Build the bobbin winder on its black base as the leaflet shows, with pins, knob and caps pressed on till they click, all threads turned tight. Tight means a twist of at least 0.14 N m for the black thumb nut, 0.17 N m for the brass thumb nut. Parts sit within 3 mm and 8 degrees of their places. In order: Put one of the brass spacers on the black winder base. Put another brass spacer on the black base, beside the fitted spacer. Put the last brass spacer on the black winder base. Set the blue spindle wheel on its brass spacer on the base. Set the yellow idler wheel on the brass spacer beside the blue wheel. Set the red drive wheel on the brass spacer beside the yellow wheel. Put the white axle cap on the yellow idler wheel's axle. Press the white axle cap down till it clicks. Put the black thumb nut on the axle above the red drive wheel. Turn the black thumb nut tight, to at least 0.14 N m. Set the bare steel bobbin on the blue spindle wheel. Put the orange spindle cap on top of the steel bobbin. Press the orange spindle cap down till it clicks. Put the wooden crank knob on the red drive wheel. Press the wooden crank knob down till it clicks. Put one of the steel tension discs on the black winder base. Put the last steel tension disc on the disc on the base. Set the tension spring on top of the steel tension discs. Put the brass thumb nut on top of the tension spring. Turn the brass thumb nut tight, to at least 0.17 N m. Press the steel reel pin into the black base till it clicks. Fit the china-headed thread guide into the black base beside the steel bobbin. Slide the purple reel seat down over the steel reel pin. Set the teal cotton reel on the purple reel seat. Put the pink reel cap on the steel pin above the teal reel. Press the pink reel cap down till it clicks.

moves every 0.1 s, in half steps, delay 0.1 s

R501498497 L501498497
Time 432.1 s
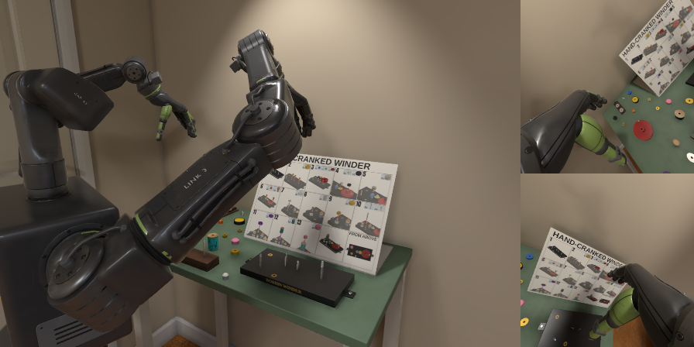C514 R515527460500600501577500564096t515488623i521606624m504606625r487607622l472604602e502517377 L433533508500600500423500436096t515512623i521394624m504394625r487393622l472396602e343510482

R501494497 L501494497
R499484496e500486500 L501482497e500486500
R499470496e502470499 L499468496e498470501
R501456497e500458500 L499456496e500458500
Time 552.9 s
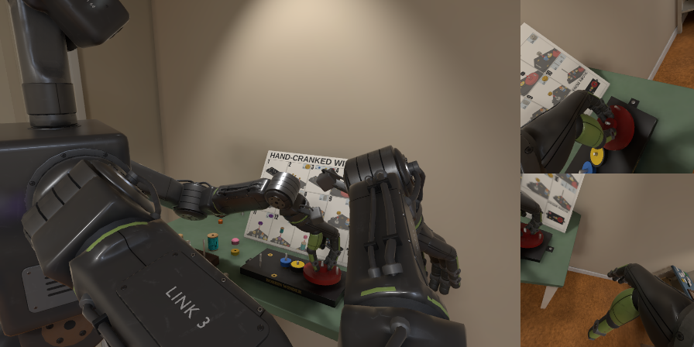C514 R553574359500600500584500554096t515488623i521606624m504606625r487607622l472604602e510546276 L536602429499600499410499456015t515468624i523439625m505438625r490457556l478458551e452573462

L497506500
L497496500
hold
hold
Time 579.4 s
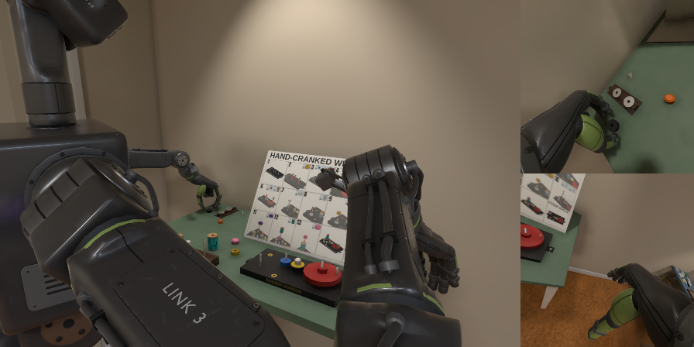C514 R553574359500600500584500554096t515488623i521606624m504606625r487607622l472604602e510546276 L449609555500600500417500444036t515479625i524428625m506428625r490460566l479461560e370549496

L499508499
L499510499
L499510499
L499508499
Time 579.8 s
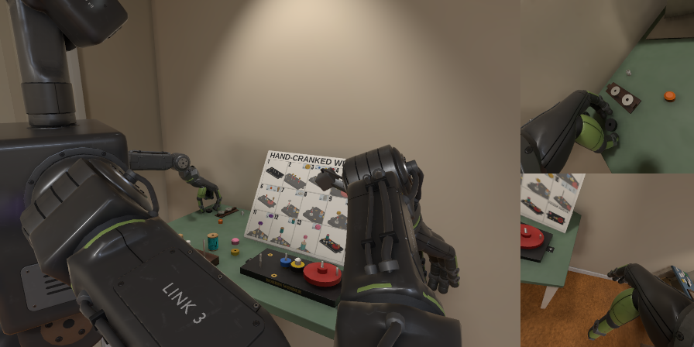C514 R553574359500600500584500554096t515488623i521606624m504606625r487607622l472604602e510546276 L448612555500600500417500444036t515479625i524428625m506428625r490460566l479461560e370550496

L499498499
hold
hold
hold
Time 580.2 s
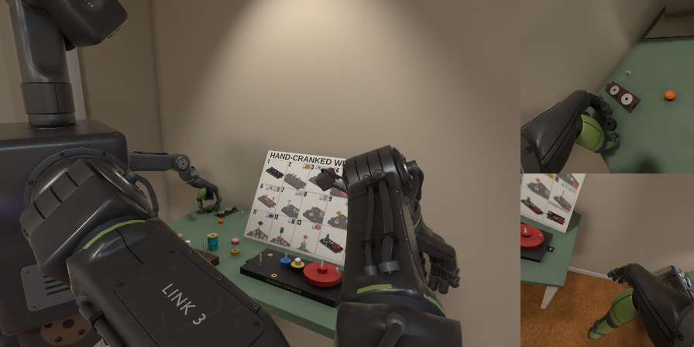C514 R553574359500600500584500554096t515488623i521606624m504606625r487607622l472604602e510546275 L448612555500600500417500444036t515479625i524428625m506428625r490460566l479461560e370551496

hold
Lt499500499
L500498497t499494499i500504500m500504500
hold
Lt500496500i500504500m500504500
Lt500497500i500504500m500504500
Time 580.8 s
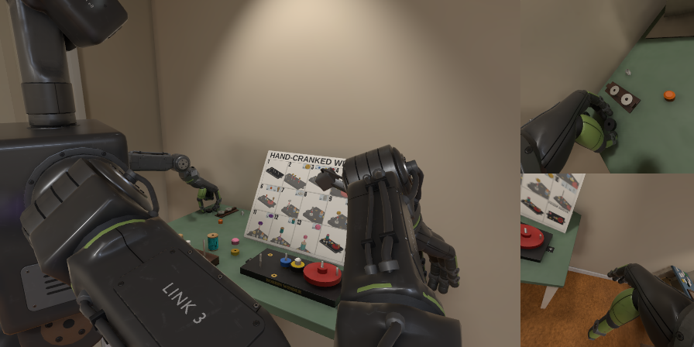C514 R553574359500600500584500554096t515488623i521606624m504606625r487607622l472604602e510546276 L449612555500600500417500444028t515474624i524431625m506431625r490460566l479461560e370551496

Li500504500m500504500
Lt500497500i500504500m500504500
Lt500497500i500504500m500504500
Lt500497500i500504500m500504500
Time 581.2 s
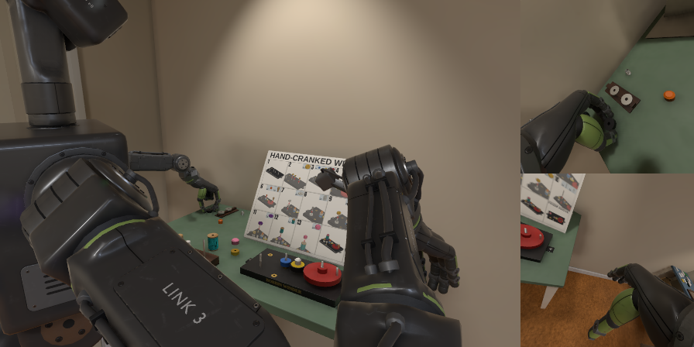C514 R553574359500600500584500554096t515488623i521606624m504606625r487607622l472604602e510546276 L449612555500600500417500444021t515472624i524435625m506436625r490460566l479461560e370551496

Lt500502500i500502500m500504500
Lt501497499m500500499r500500499l500500499
Lt501492498i499502499m500501499r500500497l500500498
L499500499t501487497i499504499m500502499l501500497
Lm500504499r500500497
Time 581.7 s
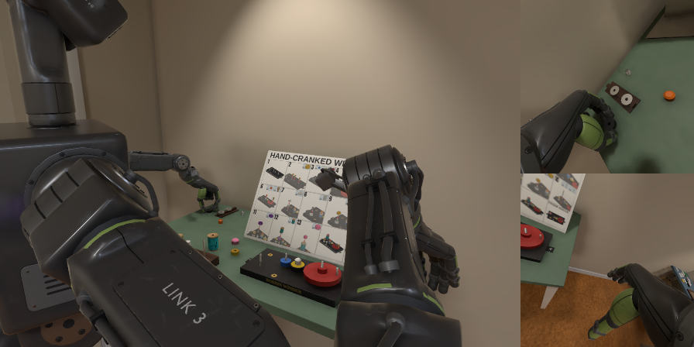C514 R553574359500600500584500554096t515488623i521606624m504606625r487607622l472604602e510546276 L449612555500600500417500444019t515471624i524436625m506437625r490460565l479461559e370551496

Li499506498m500505498r500500497l501499497
Lr500500497
Lm500505498r500500497l500500498
Lr500500497l500500498
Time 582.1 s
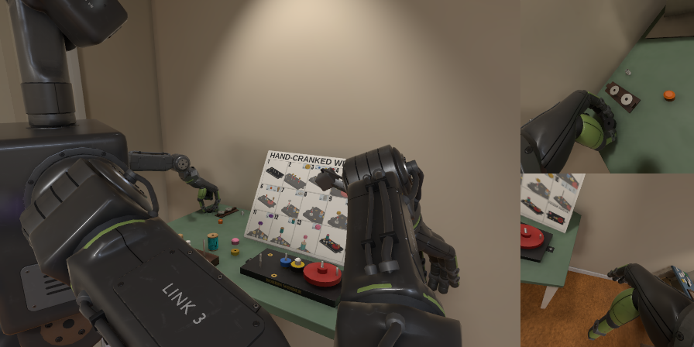C514 R553574359500600500584500554096t515488623i521606624m504606625r487607622l472604602e510546276 L449612555500600500417500444018t515470624i524437625m506437625r490460561l479460555e370551496

hold
Lr500499497l500499498
L499496499
L499484499
L502470496r499499499l500499498
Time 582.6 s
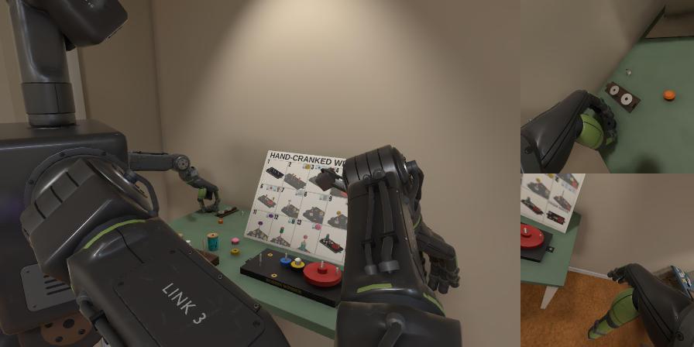C514 R553574359500600500584500554096t515488623i521606624m504606625r487607622l472604602e510546276 L448612555500600500417499444018t515470624i524437625m506437625r491459557l479459553e370551496

L510462469500496500500
L521464439500490500500
L529474415500486500500r500498499
L534482403500486500500
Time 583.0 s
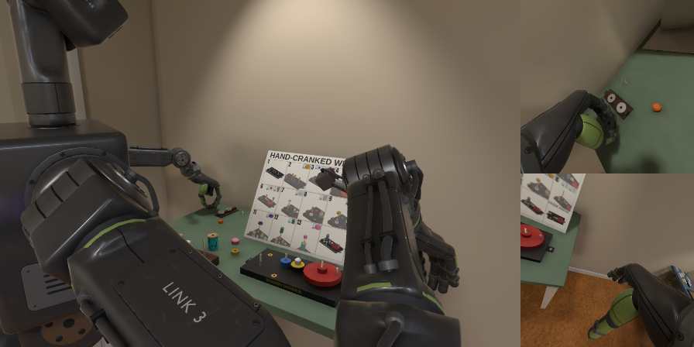C514 R553574360500600500584500554096t515488623i521606624m504606625r487607622l472604602e510546276 L452605547500600500420500440018t515470624i524437625m506437625r490458557l478459551e367546496

L537488397500484500500
L539488396499484499500
L541490399499484499500
L547488402500484500500
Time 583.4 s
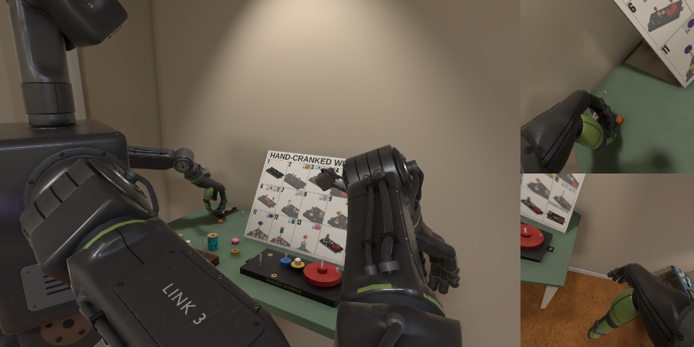C514 R553574359500600500584500554096t515488623i521606624m504606625r487607622l472604602e510546276 L460603525500600500427500432018t515470624i524437625m506437625r490457556l478459551e366545495

L554488407500484500500
L558488408499484499500
L562490410499484501500
L562490410499484501500e598560496
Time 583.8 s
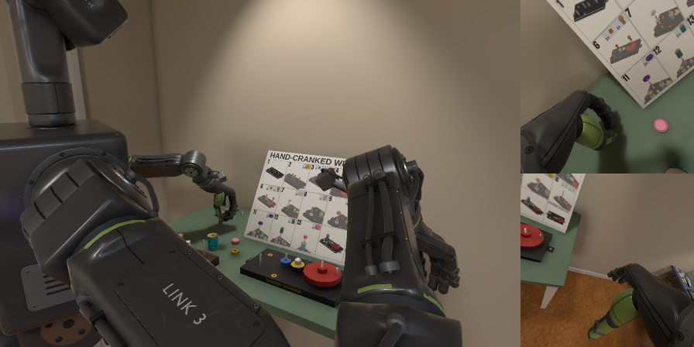C514 R553574359500600500584500554096t515488623i521606624m504606625r487607622l472604602e510546276 L471601505501600500436501423018t515470624i524437625m506437625r490457556l478459551e376557496

L560490411500484500500
L559488413500486500500
L560488411499486501500
L560490411500484500500
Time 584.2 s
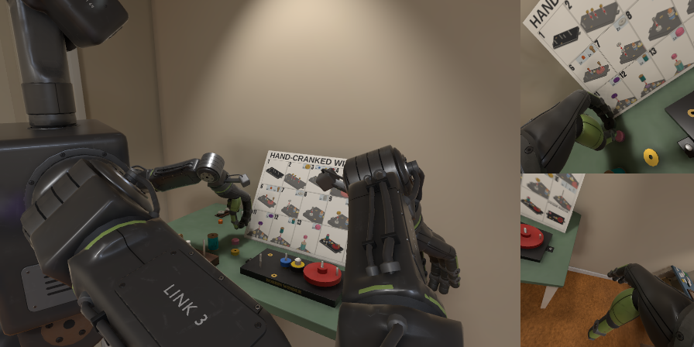C514 R553574359500600500584500554096t515488623i521606624m504606625r487607622l472604602e510546276 L485599486500600500445500417018t515470624i524437625m506437625r490457556l478459551e398569493

L560490411500484500500
L559488410500484500500e613510456
L562488410499486501500e612460475
L562490413499486501500e613418488
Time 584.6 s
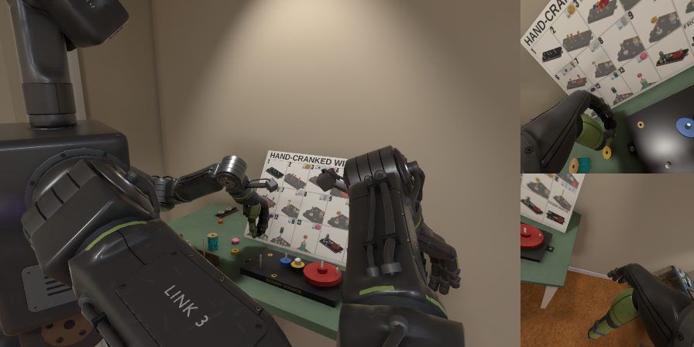C514 R553574359500600500584500554096t515488623i521606624m504606625r487607622l472604602e510546276 L499597466500600500455500410018t515470624i524437625m506437625r490457556l478459551e423575484

L566488420500484500500e608416476
L570490425500484500500e603434454
L575488428500484500500e596446436
L578488428499484499500e588442430
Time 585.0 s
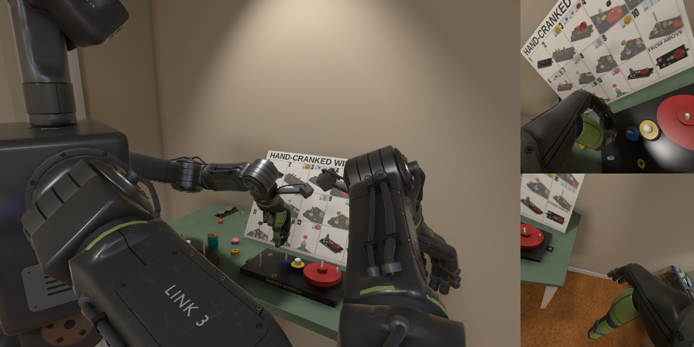C514 R553574359500600500584500554096t515488623i521606624m504606625r487607622l472604602e510545275 L514595449499600500466500406018t515470624i524437625m506437625r490457556l478459551e447559478

L579488430499486499500e582434421
L576490432500486500500e575438409
L564488443500488500500e559446413
L549490456499490499500e541452429
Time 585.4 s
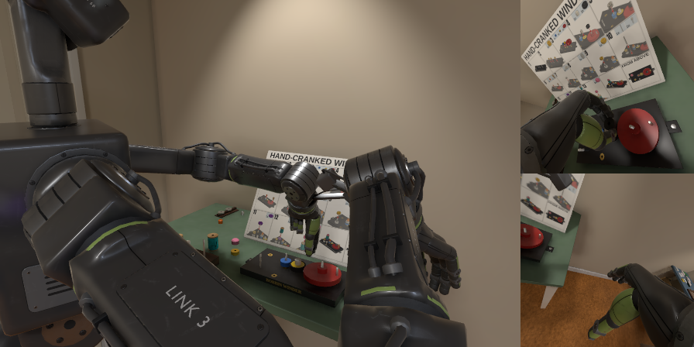C514 R553574359500600500584500554096t515488623i521606624m504606625r487607622l472604602e510545276 L531593433499600501477500403018t515470624i524437625m506437625r490457556l478459551e465546461

L527494476e522470459
L507496493499498499500
hold
hold
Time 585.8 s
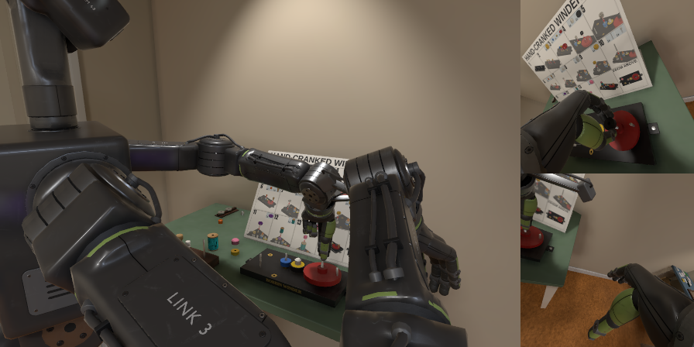C514 R553574359500600500584500554096t515488623i521606624m504606625r487607622l472604602e511547276 L537592429500600500481500402018t515470624i524437625m506437625r490457556l478459551e471539451

hold
hold
L496498501
hold
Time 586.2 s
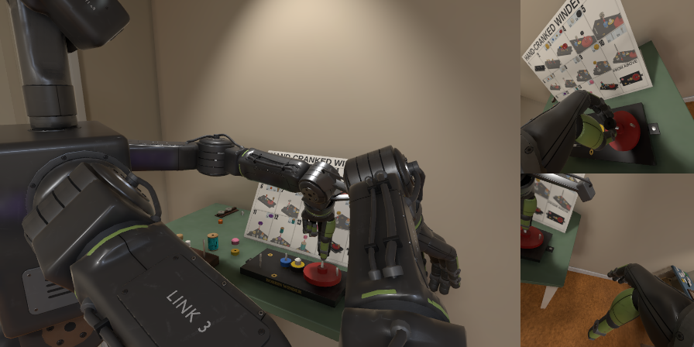C514 R553574359500600500584500554096t515488623i521606624m504606625r487607622l472604602e511546276 L537592429500600500480500402018t515470624i524437625m506437625r490457556l478459551e470539451

hold
L497498503
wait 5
L497500500
L496504498
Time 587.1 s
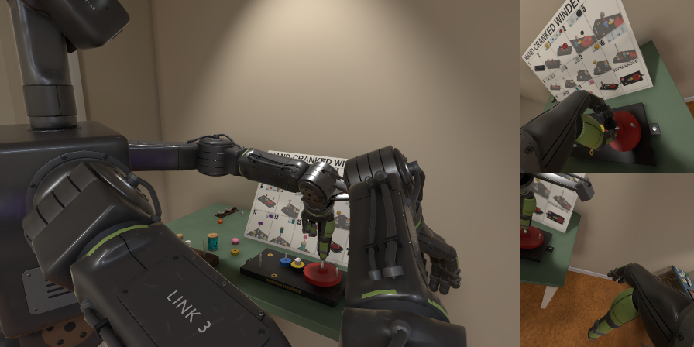C514 R553574359500600500584500554096t515488623i521606624m504606625r487607622l472604602e511546276 L536592429500600500480500402018t515470624i524437625m506437625r490457556l478459551e470540451

L494508500
L494508500
L496508501
L497506500
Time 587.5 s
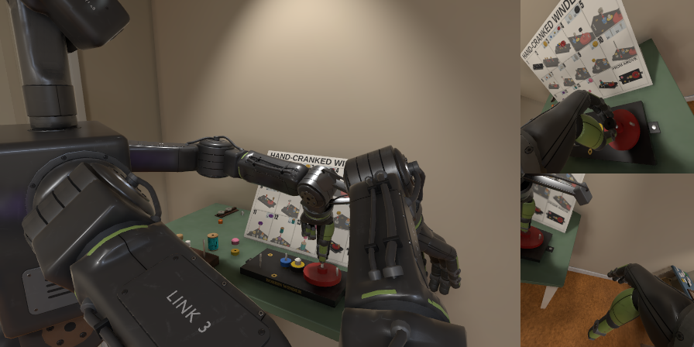C514 R553574359500600500584500554096t515488623i521606624m504606625r487607622l472604602e511546276 L536595429500600500480500402018t515470624i524437625m506437625r490457556l478459551e470541451

L497506500
L497506500
L497506500
L497506500
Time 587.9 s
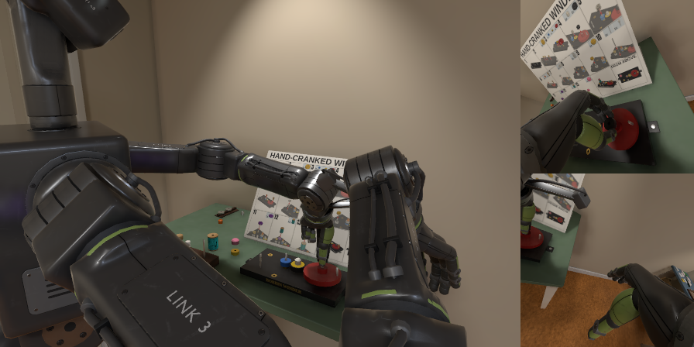C514 R553574359500600500584500554096t515488623i521606624m504606625r487607622l472604602e511546276 L536596429500600500480500402018t515470624i524437625m506437625r490457556l478459551e470542451

L497506500
L497506500
L499508501
L499508501
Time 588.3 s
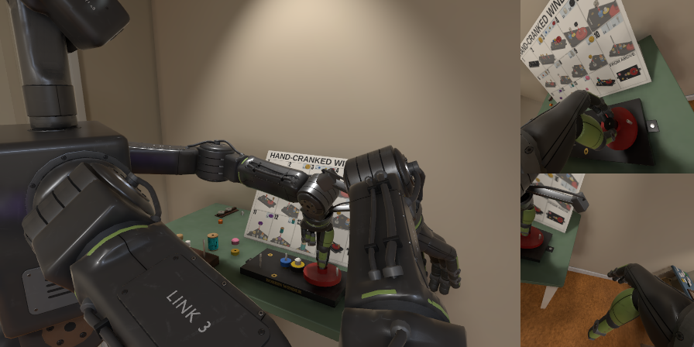C514 R553574359500600500584500554096t515488623i521606624m504606625r487607622l472604602e511546276 L536598429500600500480500402018t515470624i524437625m506437625r490457556l478459551e470543451

L497498500
L497496500i500504499
hold
hold
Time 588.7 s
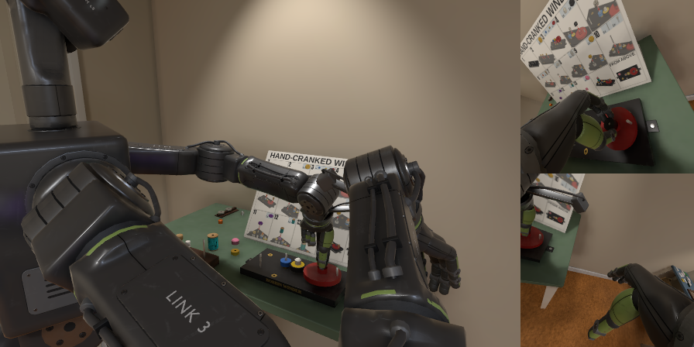C514 R553574359500600500584500554096t515488623i521606624m504606625r487607622l472604602e511546276 L536598429500600500480500402018t515470624i524437625m506438625r490457556l478459551e470543451

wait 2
Lt501492498i499504499m500503499
Lt500497500i500501500m500501500
Lt500501500i500499500m500499500
Lt500503500i500497500m500497500
Lt500504500i500496500m500496500
Li500497500m500497500
Lt500501500m500497500r500501502l500501501
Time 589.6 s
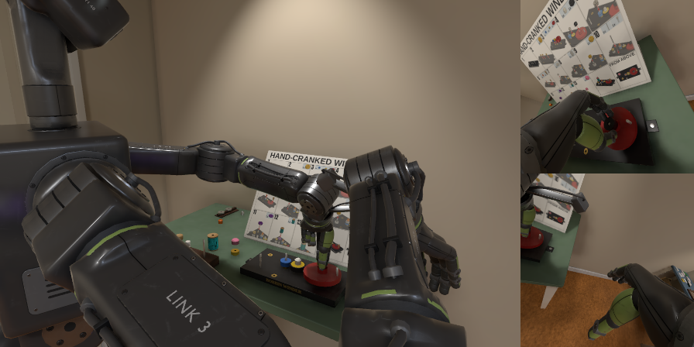C514 R553574359500600500584500554096t515488623i521606624m504606625r487607622l472604602e511546276 L536598429500600500480500402025t515474624i524433625m506434625r490457556l478459551e470543451

Lt500501500i500499500r500503503l500501503
L493498501r500502506l501502507
L475498496
L457500488i499499500r500500503l500500503
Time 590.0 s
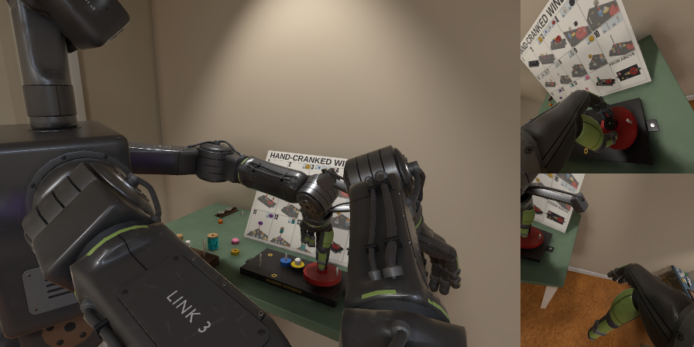C514 R553574359500600500584500554096t515488623i521606624m504606625r487607622l472604602e511546276 L535598429500600500480500402028t514475624i524432625m506432625r490459561l479461555e470543451

L484500488m500499500r500500502l500500502
L526500490r500500502l500500502
L553498482i500504499r500500502
L558498475i500505499r500500502
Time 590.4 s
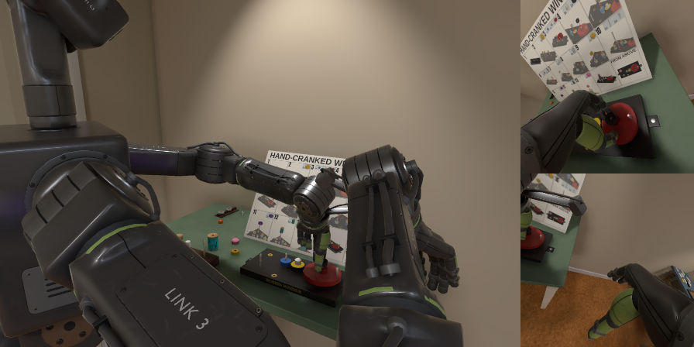C514 R553574359500600500584500554096t515488623i521606624m504606625r487607622l472604602e511546276 L535599427500600500481500402031t514475624i523428626m506430625r490459564l478461559e470544451

L538498506m500504500
L511498546i500500501m500506499
L480496550m500502500
L458496524r500500501e486494547
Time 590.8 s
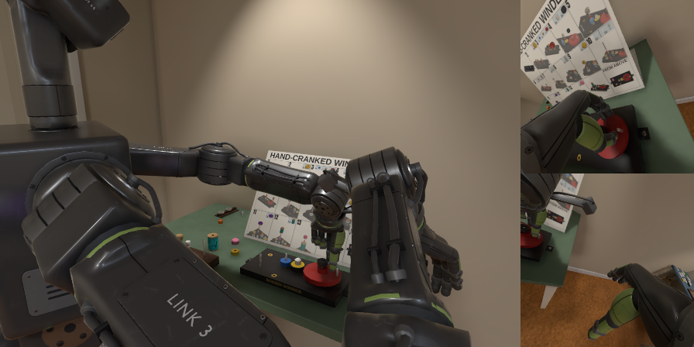C514 R553574359500600500584500554096t515488623i521606624m504606625r487607622l472604602e511546276 L542599430499600500481500402029t514475624i523432625m506431625r490459565l478461559e472544445

L448498514e485500543
L448498520e482506543
L456500496t493493499e492506518
L473500460t496492499e508506482
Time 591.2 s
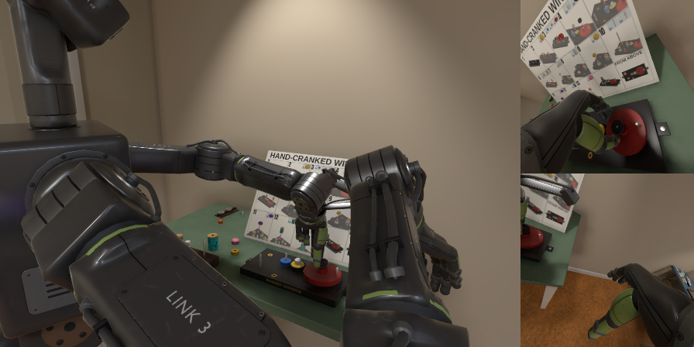C514 R553574359500600500584500554096t515488623i521606624m504606625r487607622l472604602e510546276 L532599433500600500481500402032t515479625i523431626m506431625r490459566l478461559e468544456

L507498454t500498500e520502456
L540498475e521496449
L555498481e523492439
L557498476t501501500i501505499
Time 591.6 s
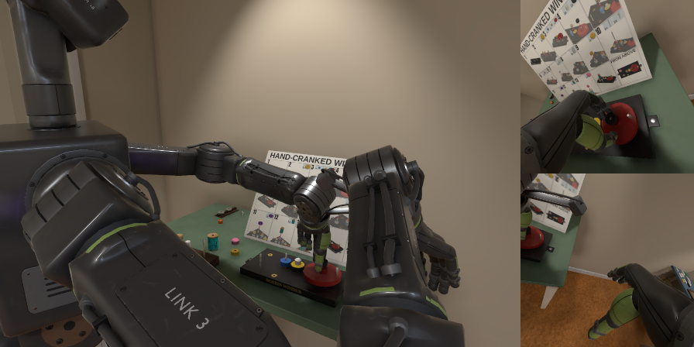C514 R553574359500600500584500554096t515488623i521606624m504606625r487607622l472604602e511546276 L535599427499600500481500402031t514475624i523428626m506431626r490459566l478461559e470544451

L538498506
L511498546i500500499m500506498
L480496550
L458496524m500499500
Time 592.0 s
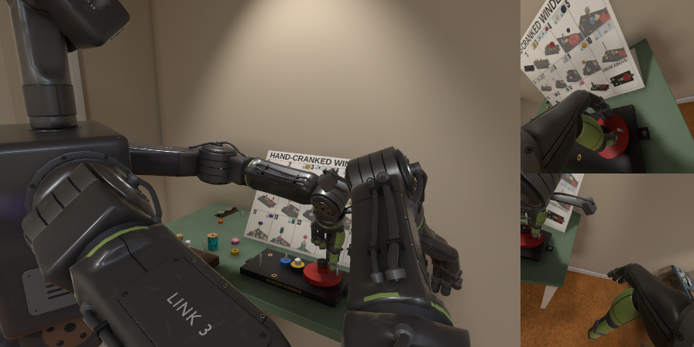C514 R553574359500600500584500554096t515488623i521606624m504606625r487607622l472604602e510546276 L542599430499600500481500402029t515475624i524432625m506432625r490459566l478461559e472543445

L451498514m500499500
L449500518t494498500
L456500496t493493499
L471500462t495492499e506498486
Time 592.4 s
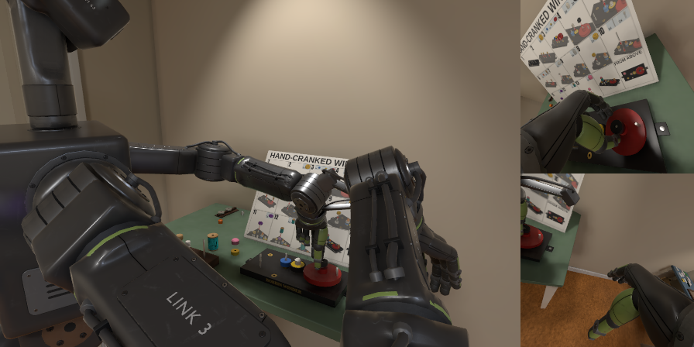C514 R553574359500600500584500554096t515488623i521606624m504606625r487607622l472604602e510546276 L532599433500600500480500402033t516479625i524431625m506431625r490459566l478461559e468544456

L505498455t499497499e519496459
L540498475t501500500e520494450
L555498481i500501500
L555498478i500505500
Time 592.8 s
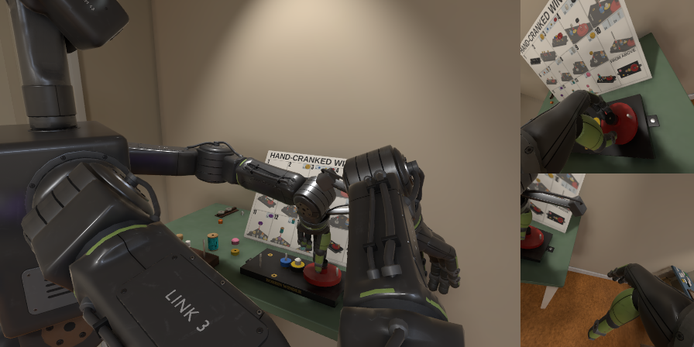C514 R553574359500600500584500554096t515488623i521606624m504606625r487607622l472604602e511546276 L535599427500600500481500402031t514474624i524427625m506430625r490459566l478461559e470544451

L538498506
L511498546i500501500m500506499
L480496550
L458496524i500499500m500501500
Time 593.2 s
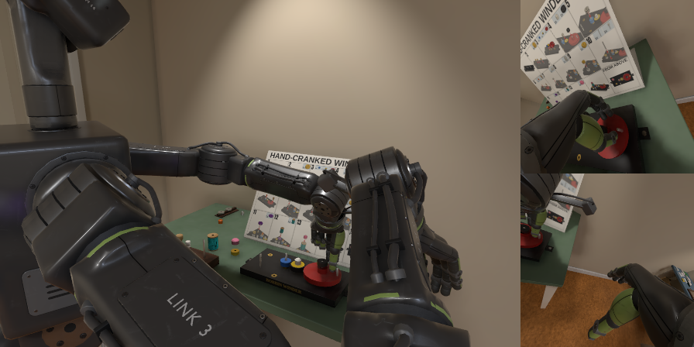C514 R553574359500600500584500554096t515488623i521606624m504606625r487607622l472604602e511546276 L542599431499600500481500402029t515475624i523432625m506431625r490459566l478461559e472543445

L450498513
L448500520m500499500
L456500496t493494499
L474498462t495492499e508502482
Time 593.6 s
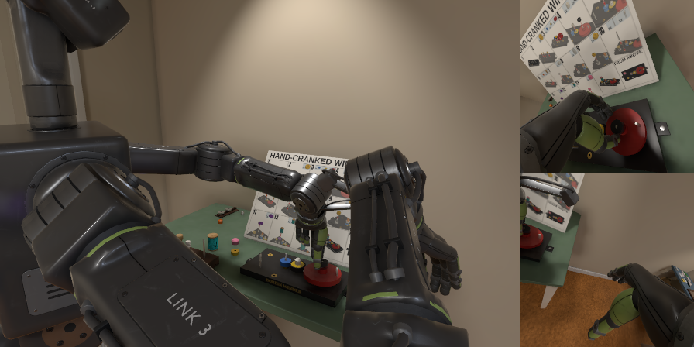C514 R553574359500600500584500554096t515488623i521606624m504606625r487607622l472604602e511546276 L532599433500600500480500402033t516479625i523431625m506431625r490459566l478461559e468544456

L505500455t499498500e519496459
L538498477t501500500
L555498481t502501500
L557498476i501504499
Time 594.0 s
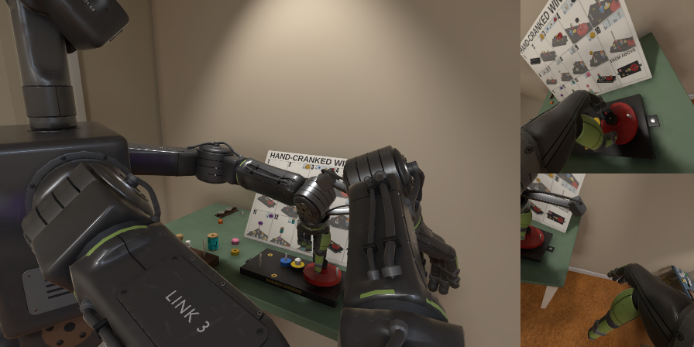C514 R553574359500600500584500554096t515488623i521606624m504606625r487607622l472604602e511547276 L535599427500600500481500402031t514475624i523427626m506430625r490459566l478461559e470544451

L538498506i500503500m501504500
L510498545i500501500m500506499
L480496550m500502500
L458498524
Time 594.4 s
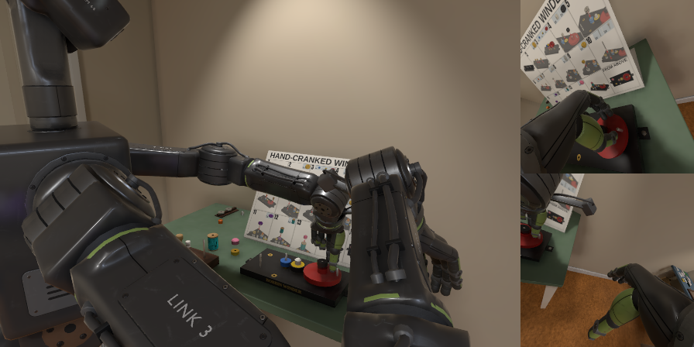C514 R553574359500600500584500554096t515488623i521606624m504606625r487607622l472604602e511546276 L542599430499600500481500402029t515475624i524431625m506431625r490459566l478461559e472544445

L450498516e483500544
L448500520t494498500e480496547
L456500496t493494499
L473500460t495492499
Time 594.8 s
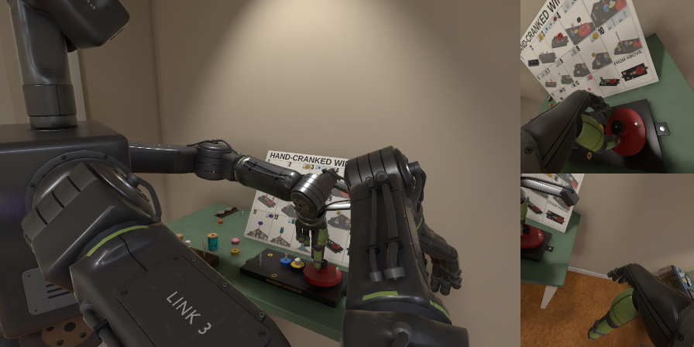C514 R553574359500600500584500554096t515488623i521606624m504606625r487607622l472604602e510546276 L532599433500600500480500402033t516479625i524431625m506431625r490459566l478461559e468543456

L505496455t499497500
L538498477t501500500
L555498481
L557498476
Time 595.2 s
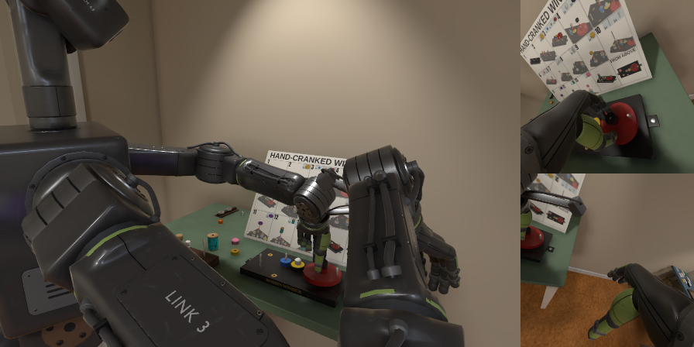C514 R553574359500600500584500554096t515488623i521606624m504606625r487607622l472604602e511547276 L535599427500600500481500402030t514475624i524428626m506431626r490459566l478461559e470544451

L538498506
L510498545m500506498
L480498550m500502499
L460498522m501500500
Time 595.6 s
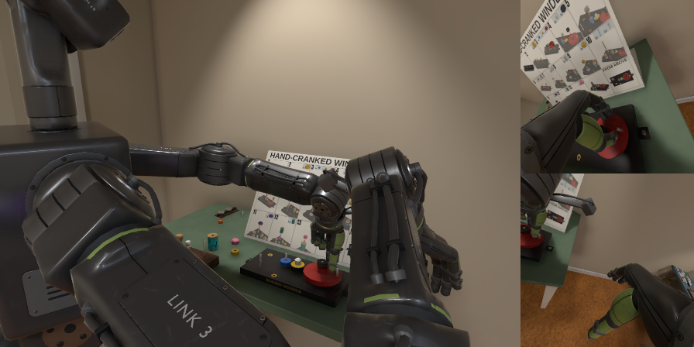C514 R553574359500600500584500554096t515488623i521606624m504606625r487607622l472604602e511547276 L542599430499600500481500402029t515475624i524431625m506432625r490459566l478461559e472544445

L467498502m500499500
hold
Lt494496499
Lt494495499
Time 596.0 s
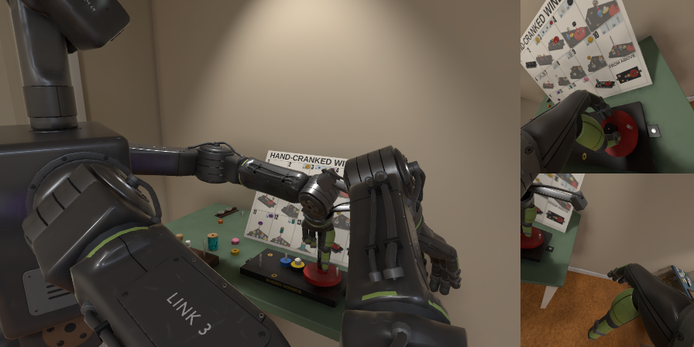C514 R553574359500600500584500554096t515488623i521606624m504606625r487607622l472604602e511547276 L537599431500600500480500402033t519479625i524431625m506431625r490459566l478461559e470544452

Lt494495499
L491498508t494494499
L473498518t494493499e490492525
L459500520e485496535
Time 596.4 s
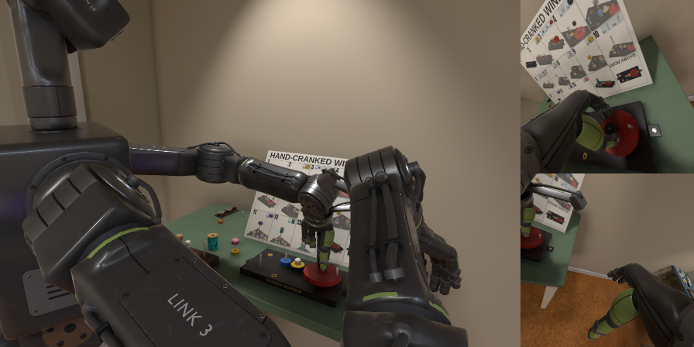C514 R553574359500600500584500554096t515488623i521606624m504606625r487607622l472604602e511547276 L536599431500600499480499402034t516480625i524431625m506431625r490459566l478461559e469544452

L462498491t496491498
L479498455t500496499
L512498457t503501500
L544500477t504503501
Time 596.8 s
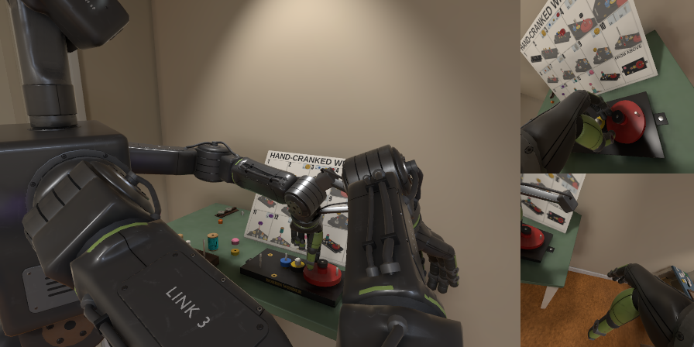C514 R553574360500600500584500554096t515488623i521606624m504606625r487607622l472604602e511546276 L530599428500600500480500402026t511472623i524431625m506431625r490459566l478461559e468544455

L556498479t503503501
L553498482
L535498515m501505499
L506498548m500506499
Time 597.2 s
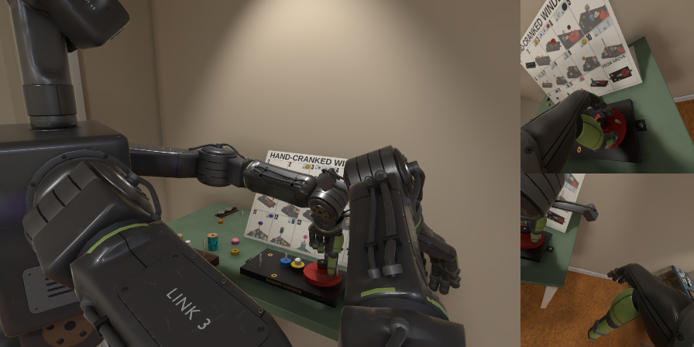C514 R553574359500600500584500554096t515488623i521606624m504606625r487607622l472604602e511546276 L542600425499600500481500402030t515475624i524431625m506428625r490459566l478461559e472544443

L473498545m500502500
L455498521e483496550
L450498516m500499500
L449498518t494497499
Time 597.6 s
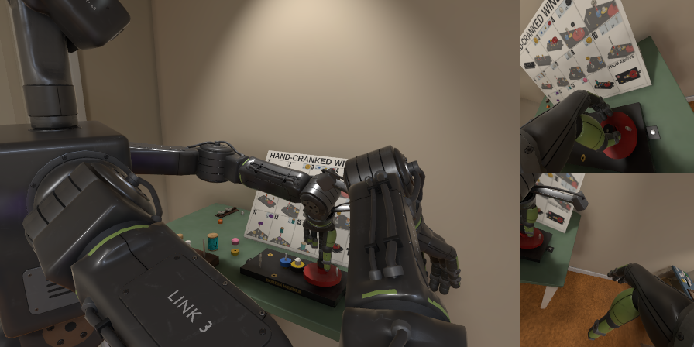C514 R553574359500600500584500554096t515488623i521606624m504606625r487607622l472604602e511546276 L537599431500600499480499402033t521480625i524431625m506432625r490459566l478461559e470544451

L458498489t493493499
L478498458t496493499
L514500458t500499500
L544500477
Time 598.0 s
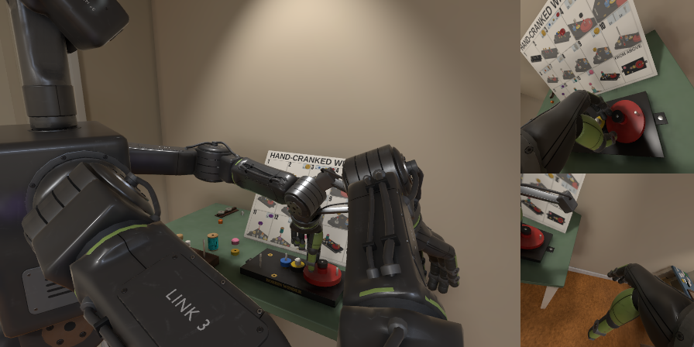C514 R553574360500600500584500554096t515488623i521606624m504606625r487607622l472604602e511546276 L530599428500600500480500402029t513474624i524431625m506431625r490459566l478461559e468544455

L556498479
L553498482
L532498515m500505499
L506498548m500506499
